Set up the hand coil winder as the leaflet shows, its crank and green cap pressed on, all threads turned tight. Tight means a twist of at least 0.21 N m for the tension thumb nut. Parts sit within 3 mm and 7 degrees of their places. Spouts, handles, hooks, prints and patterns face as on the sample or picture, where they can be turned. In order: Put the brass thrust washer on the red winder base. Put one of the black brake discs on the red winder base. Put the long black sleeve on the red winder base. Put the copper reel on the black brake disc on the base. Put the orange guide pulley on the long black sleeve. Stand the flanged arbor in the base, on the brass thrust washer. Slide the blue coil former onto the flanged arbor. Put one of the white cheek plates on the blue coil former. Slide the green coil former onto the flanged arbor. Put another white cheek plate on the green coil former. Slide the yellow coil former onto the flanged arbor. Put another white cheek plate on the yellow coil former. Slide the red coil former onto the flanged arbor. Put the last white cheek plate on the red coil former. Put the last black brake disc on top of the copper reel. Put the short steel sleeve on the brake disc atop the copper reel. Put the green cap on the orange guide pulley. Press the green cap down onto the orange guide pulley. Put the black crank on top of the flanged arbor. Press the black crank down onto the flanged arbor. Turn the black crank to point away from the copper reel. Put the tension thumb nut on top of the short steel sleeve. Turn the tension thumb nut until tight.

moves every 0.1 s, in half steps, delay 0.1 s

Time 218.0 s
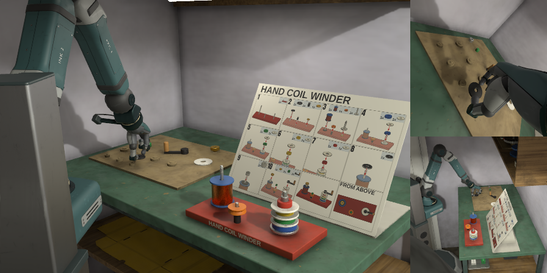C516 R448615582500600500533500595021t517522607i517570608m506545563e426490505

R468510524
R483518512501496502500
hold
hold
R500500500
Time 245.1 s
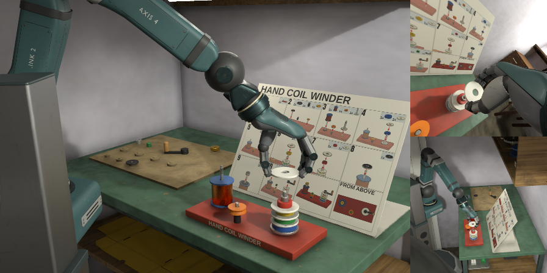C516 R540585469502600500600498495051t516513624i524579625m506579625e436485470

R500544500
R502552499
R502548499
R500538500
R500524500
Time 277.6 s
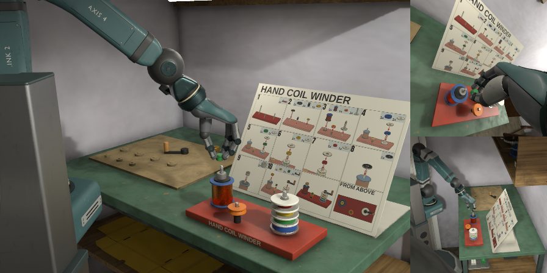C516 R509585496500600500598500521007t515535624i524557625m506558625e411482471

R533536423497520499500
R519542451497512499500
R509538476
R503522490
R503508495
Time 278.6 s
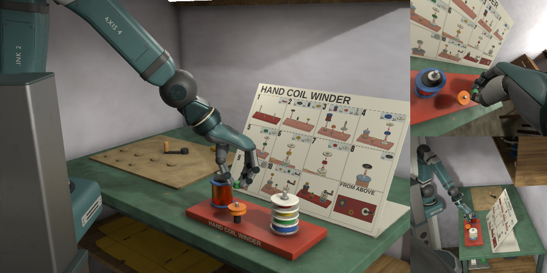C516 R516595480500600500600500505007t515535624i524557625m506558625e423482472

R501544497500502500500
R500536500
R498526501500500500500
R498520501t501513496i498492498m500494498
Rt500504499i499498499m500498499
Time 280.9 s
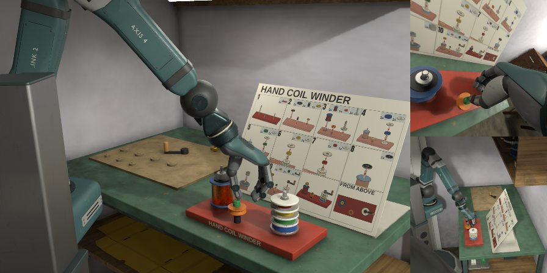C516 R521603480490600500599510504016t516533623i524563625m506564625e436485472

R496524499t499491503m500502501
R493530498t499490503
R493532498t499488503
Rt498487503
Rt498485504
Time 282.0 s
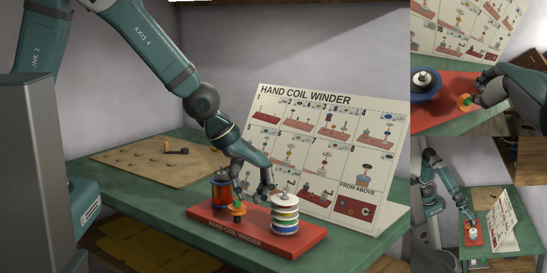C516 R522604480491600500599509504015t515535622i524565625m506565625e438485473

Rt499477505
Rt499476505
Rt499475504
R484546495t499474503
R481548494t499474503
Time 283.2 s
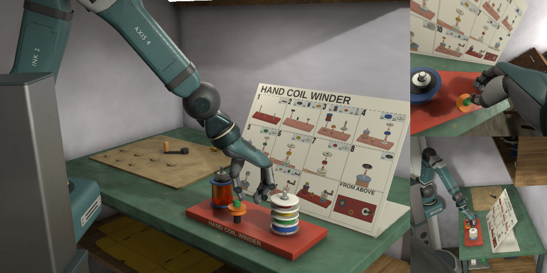C516 R522604480491600500600509504016t516534623i524565625m506565625e438485473

R486526496
R489518498t497469503
R489512498
R490506497t497475501
R499494498t499499500
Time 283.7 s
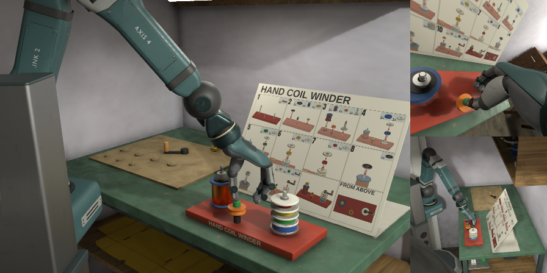C516 R521604480489599500599511504038t515512626i524565625m506565625e437485473

R502488499t501520499
R500498500t501524499
R499508498t501518498
R497514499
R496516499t501507499
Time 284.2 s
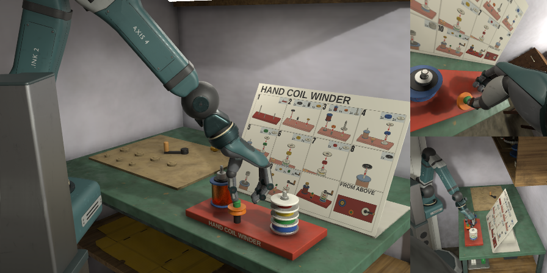C516 R521604480490600500599510504027t515523625i524565625m506565625e437485472

R496520499t501507499
R497526497t501507499
R495532497t501507499
R496536499500500500500t500507499
R497536499t500507500
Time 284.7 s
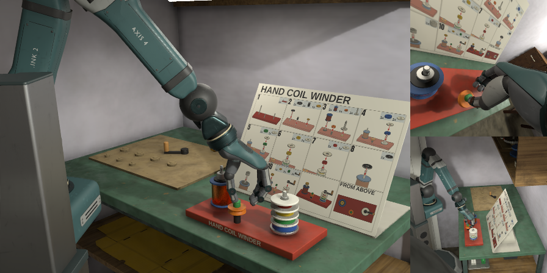C516 R520604479490599500599510504023t515526624i524565625m506565625e437485472

Rt500507500
hold
Rt500507500
R500532500
R500518500t500507500
R500498500t500508500
R500462500
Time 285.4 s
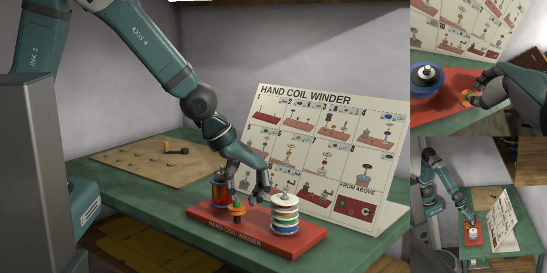C516 R520604479489599500599511504022t515528624i524565625m506565625e437485472

R500424500t499499500i500506500m500507500
R495406510499498498500t500492500i500507500
R494408525499494498500t500489500
R488430546499488498500t500492500
R481456568499482498500
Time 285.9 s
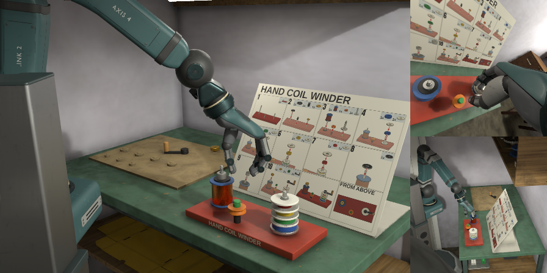C516 R519586482490600499599510506030t515526624i524571625m506571625e422482472

R474484587500476500500
R473506600502472499500
R473518606501472497500
R471522607501472497500
R469522608502472499500
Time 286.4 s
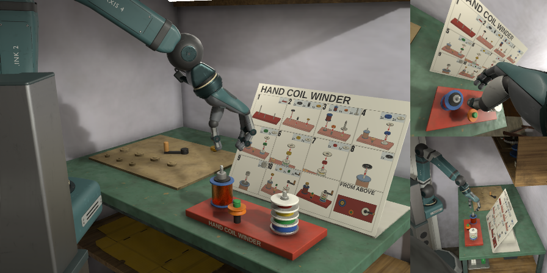C516 R513581504493600497596508528035t515522624i524572625m506572625e417482472

R468522610502472499500
R467524608504472499500
R467524608503474497500
R467522608504474499500
R467522608502474499500
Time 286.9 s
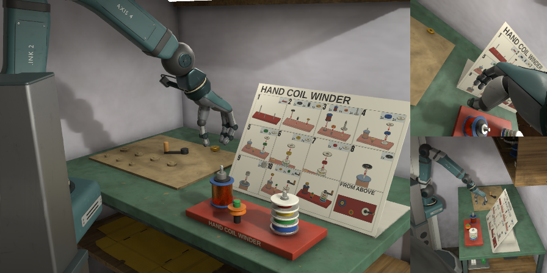C516 R505587531495600496585506552035t515522624i524572625m506572625e423483477

R467524608504476499500
R467524608504476499500
R467522608504478499500
R466524606504478499500
R466524605504480499500
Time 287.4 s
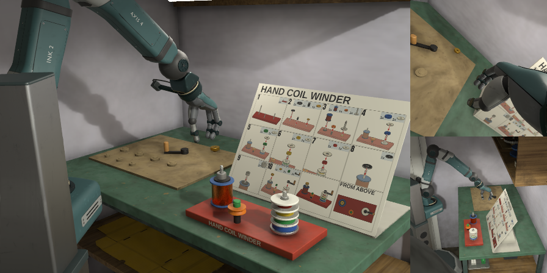C516 R497593559497600497571504570035t515522624i524572625m506572625e431485489

R466522606504480499500
R468522606504482499500
R468524604504482499500
R468526604502484499500
R467526602502484499500
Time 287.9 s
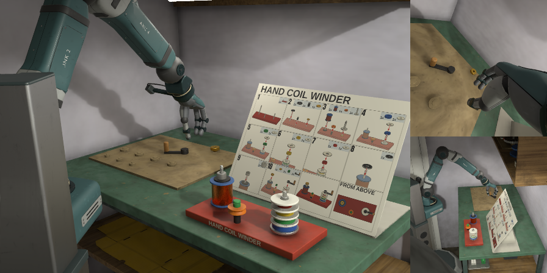C516 R489598587499600498557502582035t515522624i524572625m506572625e437492504

R470534592504486499500
R474540580504490499500
R484538554504494499500
R490532527502496499500
R494520508
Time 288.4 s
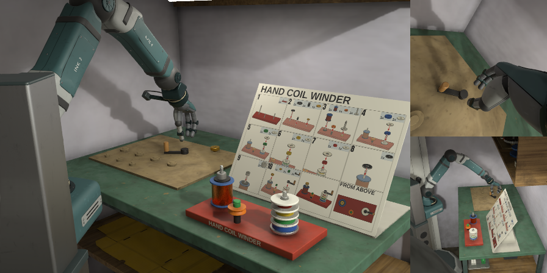C516 R483607609500600500547500588035t515522624i524572625m506572625e439502520

hold
hold
hold
R497516499
R495532497t500506500i500496500m500495500
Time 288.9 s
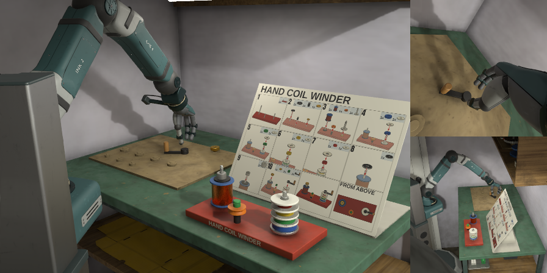C516 R482610610500600500547500589035t515522624i524572625m506572625e440503521

R495536497
R497530499t500506500i500496500m500495500
R498518501t500505500i500496500m500495500
Rt500504500i500496500m500495500
Rt500501500i500496500m500495500
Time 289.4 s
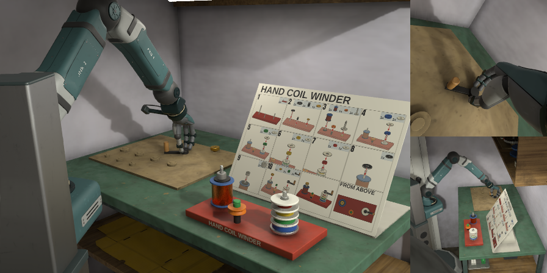C516 R481617610500600500546500589023t515528624i524567625m506566625e441506524

Ri500501500m500499500
Rt501508497i500498499m500497498
Rt501516495i499495498m500495497
Rt502519494i499491498m500492497
Rt501517495m500492497
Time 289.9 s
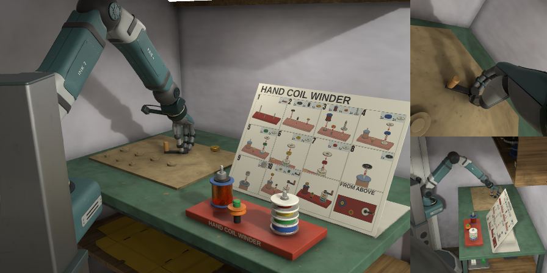C516 R481617610500600500546500589019t515531624i524566625m506564625e441506524

Rt501516495
hold
R500496500
R501484497
R502470493
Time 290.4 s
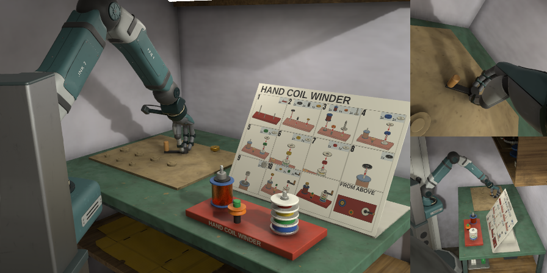C516 R481617610500600500546500589018t515532624i524565625m506564625e441506524

R510458473500504500500
R521452451500508500500
R532456426500512500500
R538464411500514500500
R541470404498516501500
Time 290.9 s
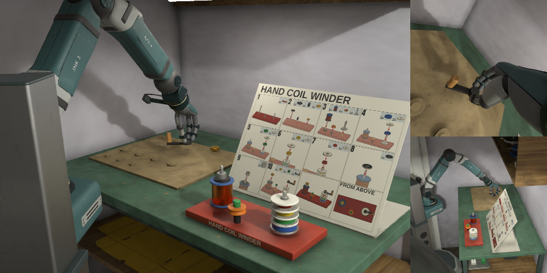C516 R485606600500600500551500586018t515532624i524565625m506564625e439498514

R541474404498518501500
R543474403500520500500
R544476401500520500500
R544476401498520501500
R544474401498520501500
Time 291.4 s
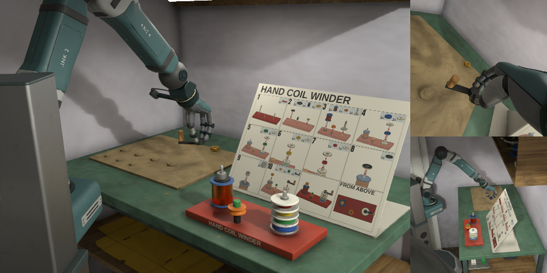C516 R496599574500600501565499576018t515532624i524565625m506564625e436489498

R544474401498522501500
R544474399498524501500
R546474398500524500500
R546476400499524498500
R544476401498524501500
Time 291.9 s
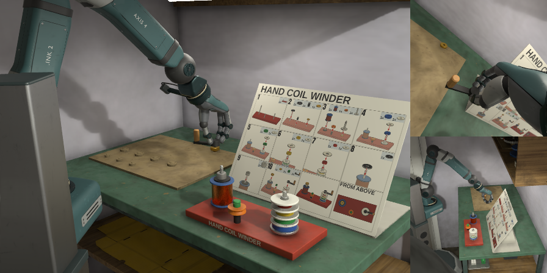C516 R507592547500600501580500560018t515532624i524565625m506564625e431485485

R544474399498524501500
R545474396498526501500
R545474396498526501500
R546474398499526498500
R545474396499526498500
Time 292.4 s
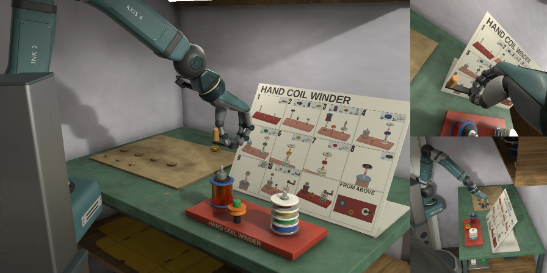C516 R518585521499600500592500539018t515532624i524565625m506564625e426483477

R545474396498526501500
R545474396498526501500
R545474396500526500500
R543474395499526498500
R543480395497524499500
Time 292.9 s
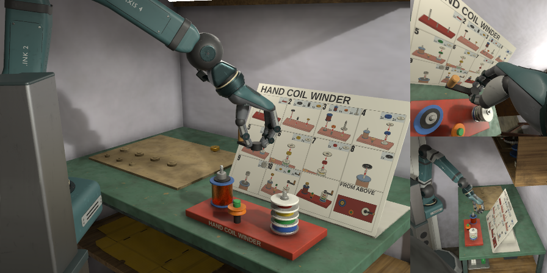C516 R529578495500600501599500516018t515532624i524565625m506564625e425483473

R542488399498522501500
R538508411498520501500t501515496i498491497
R529528431499514498500
R517536456499508498500
R506534479
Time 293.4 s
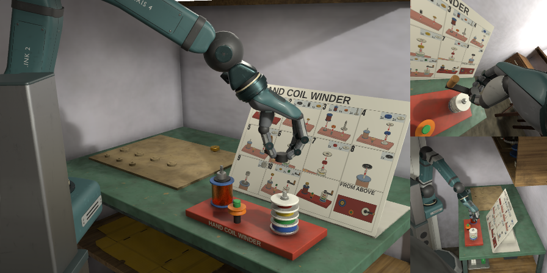C516 R539578472500600500600500497018t515531624i524565625m506563625e432484471

R501520491
R501506496500500500500
hold
R500500500
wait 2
R497522499
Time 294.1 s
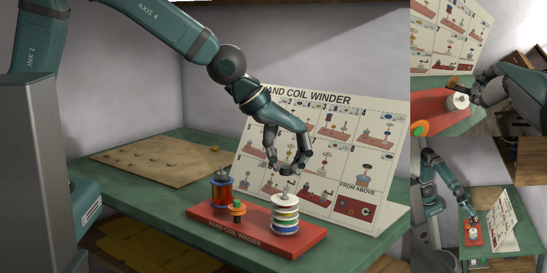C516 R540583469500600500600500495018t515531624i524565625m506563625e435485470

R497542499
R500544500
R500536500
R497528499
R497522499t501512496i499494498m500494498
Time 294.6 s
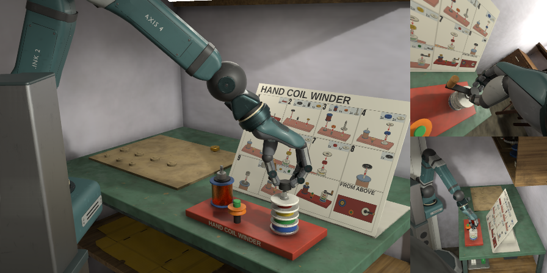C516 R540591469500600500600500495018t515531624i524565625m506563625e440486470

R500512500t500504499i500498499m500498499
Rt500499500i500501500m500501500
Rt500497500i500503500m500503500
Rt500495500i500505500m500505500
Rt500492500i500508500m500508500
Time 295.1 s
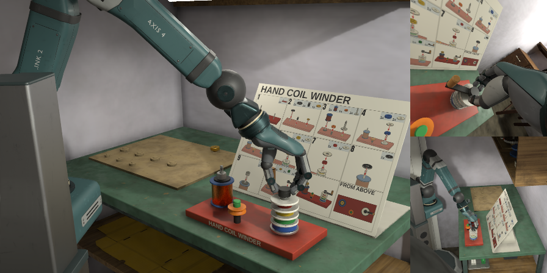C516 R539594469500600500600500495023t515528624i524567625m506565625e442487470

Rt500494500i500505500
Ri500501500m500503500
hold
hold
R502484499
R508472499501500502500t500503500i500497500m500497500
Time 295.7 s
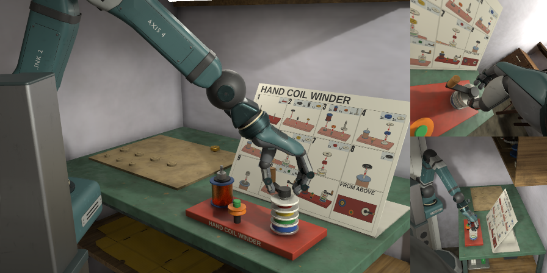C516 R539594469500600500600500495035t515522624i524572625m506572625e442487470

R522478497501500510500t500506499i500499500m500498499
R537494496501500516500t500503500i500498500m500498500
R535510497500500513500t500506499m500498500
R520520497500500506500t500499501m500499501
R506520498t500505499i500498500m500498500
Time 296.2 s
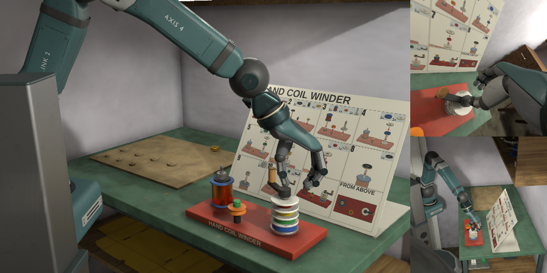C516 R546592468491600500599509495027t515527624i524569625m506569625e447489470

R498520501t500497500i500500501m500500501
R496528501m500501500
R496532499t500496501m500501500
R494532500501500502500t500496502
hold
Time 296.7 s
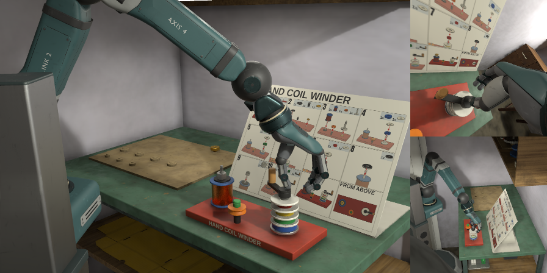C516 R546593468490600501599510495027t515527623i524569626m506569625e449490470

R496532499t501495503
Rt501494503
R495528497499500498500t501494502i500498500
R495512497t501500500i500496499m500497499
R496490499t500499500i500498499m500498500
